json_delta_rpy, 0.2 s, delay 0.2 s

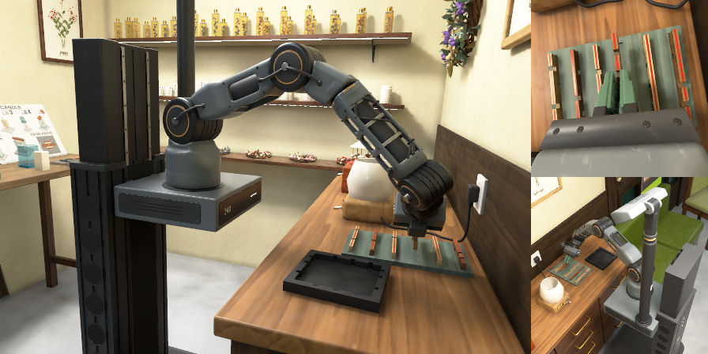R 606 20 889, 0 75 -66, 100 0 0, 7. Base. Camera 558 -862 1156, -32 93 -20, 94 34 3

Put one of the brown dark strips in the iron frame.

{"arm": {"position": {"x": -22.4, "y": -38.2, "z": 0.3}, "rotation": {"roll": 0.0, "pitch": -0.1, "yaw": -0.7}, "grip": 0.00}}
